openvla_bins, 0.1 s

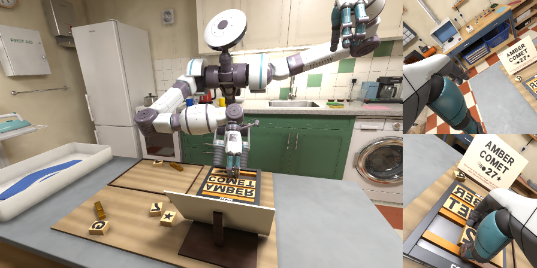R 149 158 813, 6 95 31, -32 31 -89, 41, tips 22 26 153, 30 87 155, 6 88 154. L 441 -282 587, 5 95 32, 31 -32 89, 119, tips 21 14 152, 30 -130 154, 6 -130 154. Base. Camera 1288, -5 -95 -32

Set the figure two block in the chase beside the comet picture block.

128 129 129 128 128 128 89 128 128 128 128 128 128 128 128 128 128 128 128 128 128 128 255 128 128 128 128 128 128 128 128 128 128 128 128
